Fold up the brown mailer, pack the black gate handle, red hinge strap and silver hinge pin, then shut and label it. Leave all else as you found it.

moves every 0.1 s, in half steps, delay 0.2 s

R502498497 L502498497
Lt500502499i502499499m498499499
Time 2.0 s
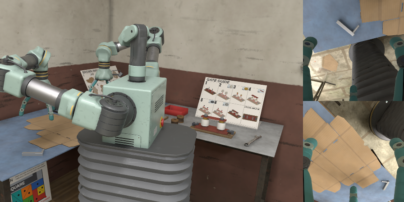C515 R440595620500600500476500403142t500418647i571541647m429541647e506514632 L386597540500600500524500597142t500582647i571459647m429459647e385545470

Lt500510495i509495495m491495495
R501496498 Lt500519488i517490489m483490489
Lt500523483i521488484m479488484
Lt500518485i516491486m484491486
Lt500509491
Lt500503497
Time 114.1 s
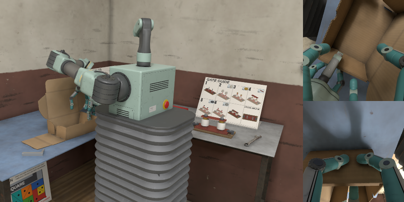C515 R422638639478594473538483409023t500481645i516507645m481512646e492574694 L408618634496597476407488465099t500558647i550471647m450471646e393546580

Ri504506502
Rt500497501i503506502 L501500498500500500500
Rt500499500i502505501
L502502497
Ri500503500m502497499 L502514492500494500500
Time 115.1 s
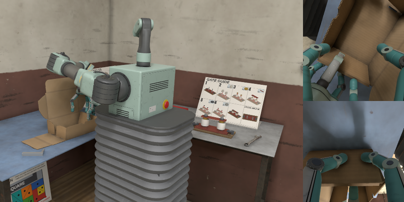C515 R422639638479594473538483409032t500478646i522513647m479512647e492574694 L409622633498597476409488461099t500558647i550471647m450471646e393549581

Ri497500499m504497499 L498518492
Rt500504500i494497499m502499499
R500498500500494500500i494496499m501500499 Lm498498502
R502500501500488500500t500504500
Rt500504500i494497499 Lm497498503
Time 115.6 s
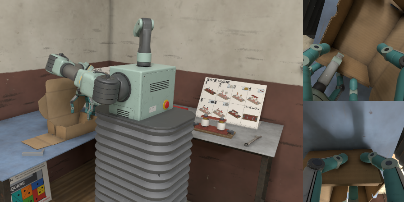C515 R422639638479594474538483409029t500480646i520511647m479512647e492574694 L408623633497598478409489461098t500558647i550471647m452472645e391550580

Rt500507497i490495495m512494495 Lm496498502
R501498498500498500500t500518490i477487484m527485485 L499522490
Rt500525483i469483474m536480474 L497528489m495498502
Rt500517489i478490484m530484481 L498528487m494498502
Rt500518489i481494487m533482477 L498528487
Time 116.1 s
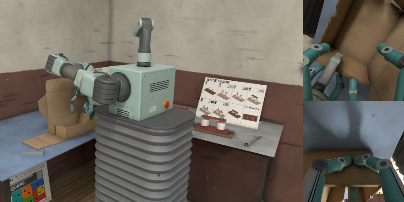C515 R423639639480594472543483411013t500488644i508500641m480511646e492574694 L408623633498598479409489461098t500558647i550471647m452471646e391551579

Rt500520487i479493484m536480473 Lm492498502
Rt500523484i476491480m539478469
Lm491498502
Lm490498502
Lm490497502
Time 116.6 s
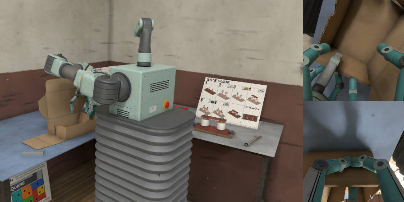C515 R423639639480594473543483411010t500489643i506498639m480511646e492574694 L408623633498598481408490461097t500558647i550471647m453471646e390551578

Rt500522485i477491481m538479470 Lm489497502
Rt500512492i487496491m528484481 Lm488497502
Rt500495500i506507503m509495495 Lm488496502
Rt500483503i519515507m496503500 Lm487496502
Rt500482504i522517508m494505500 Lm487495502
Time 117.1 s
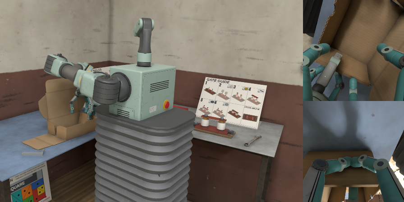C515 R423639639480594473543483411011t500488643i506497639m480511646e492574694 L408623633498598481408490461097t500558647i550471647m453472646e390551578

Rt500483504i519517506 Lm486495502
Rt500495502i507507502 Lm486495501
Ri500502500m499501500
Rt500503500i498499500 Lm485494500
Rt500502499
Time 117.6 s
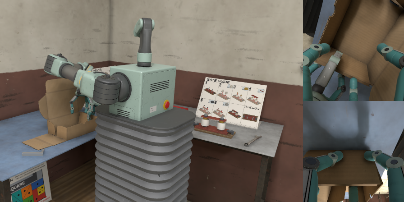C515 R423639638480594472543483411045t500469647i527516647m474515646e492574694 L408623633498598482409490461098t500558647i550471647m452472647e390551578

Ri499499500 Lm484494500
Lm484493500
hold
Lm483493500
Lm483493499
hold
Lm482492499
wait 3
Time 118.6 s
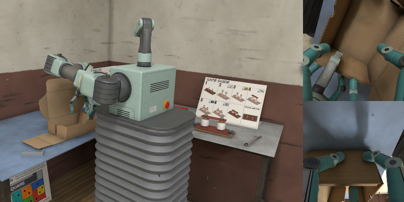C515 R423639638480594472543483411043t500471646i525515647m474515646e492574694 L408623633498598481408491461099t500558647i550471647m451471646e390551578

R499500502 Lm483494499
R496500502
hold
Lm485497500
Lm487500501
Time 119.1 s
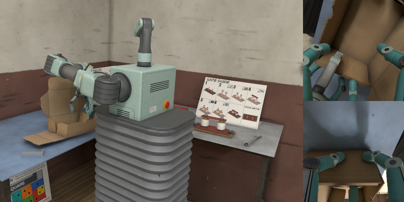C515 R423639639480594472543483411043t500471646i525515647m474515646e492574694 L408623633498598482408491461101t500558647i550471647m448468646e390551578

Lm493505502
R499498497m501499500 Lm501510503
Lm508512504
Lm512510503
Rm502498500 Lm514510502
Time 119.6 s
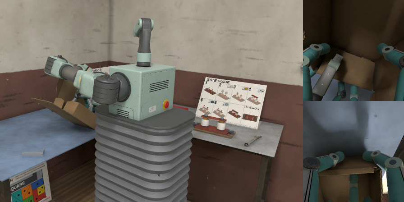C515 R422639639480594472543483411043t500471646i526514647m474516646e492574694 L407627633498598478408490461112t500558647i550471647m432464645e390553579

Rm502497500 Lm515509501
Rm503497500 Lm515505500
Rm503496499 Lm514503500
Rm504495499 Lm513501500
Lm512500501
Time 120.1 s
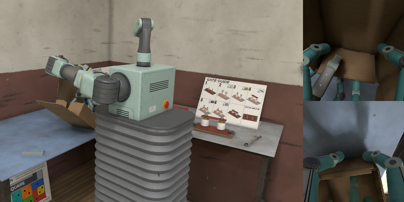C515 R422639639480594472543483412044t500471646i525515647m473517647e492574694 L408627632498597477409488461102t500558647i550471647m443475647e391553580

Rm505494498 Lm510501501
Lm509500501
Rm505493498 L502496492m509499501
L502492492m509498501
Rm505493498 L501488491m509497501
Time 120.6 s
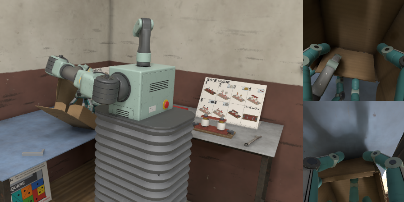C515 R422639639480594472543483412044t500471646i525515647m474517647e492574694 L408627632497597477409488461099t500558647i550471647m449476646e391553580

Rt500503500i497498499m503495498 L501486491m508497500
Rt500506498i491495497m510492496 L498486492
Rt500517493i477487489m522486489 L498486492m504498500
Rt500525487i468482479m533480479 L497486494m501499500
Rt500518491i473488483m530482481 L500488493m499499500
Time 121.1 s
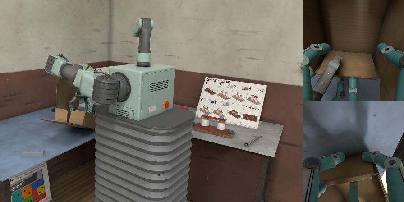C515 R422639639480594472543483412038t500474646i523512646m476515646e492574694 L407625631498597476409488461096t500558647i550471647m456472647e391551579

Rt500485507i512512507m495502502 L500488493m497499500
Rt500482509m490504504 L500486493m494500500
Rt500485507m488505504 L497484494m494501500
Ri510511505m491502503 L497484494
Ri504508502m498500500 L497482494
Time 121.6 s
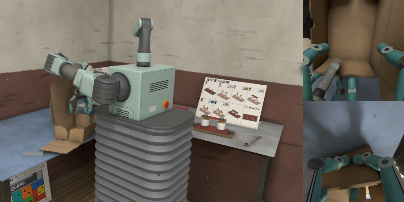C515 R422639639480594472543483411025t500479645i517504643m481512645e492574694 L407622631498597476409488461097t500558647i550471647m454470647e390549578

Rm501497500 L499478495
Ri499506500m503496499 L499482495
Ri498505500m504496499
Ri497504500m504495498
Ri497502500m505495498
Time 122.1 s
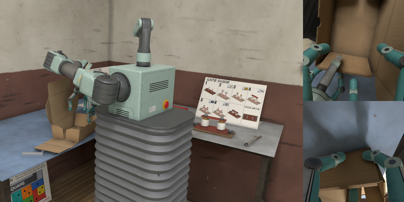C515 R422639639480594472543483412042t500474647i526514647m473516648e492574694 L406619630498597476409488461099t500558647i550471647m450471647e390547577

Ri496500499
Ri496499499m505498499
Ri496498499
R502498497i495497499m505499499
R503496495m505499499 L500498496
